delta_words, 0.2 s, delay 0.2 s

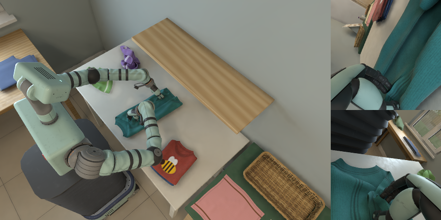R -192 1247 678, 0 100 0, -93 0 36, 24, tips 13 21 104, 18 57 106, 4 58 105. L -38 1252 856, 24 95 21, -70 2 71, 25, tips 13 -20 104, 18 -58 105, 4 -58 105. Base. Camera 1276, 0 86 51, 100 0 0

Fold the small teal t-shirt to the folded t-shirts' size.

R right 33 up 5 near 20 cw 4 open 1t500500501m499501500 L right 17 up 8 near 17 tipnear 1 ccw 1 close 8t500493499i499504499m500503499 B500500500
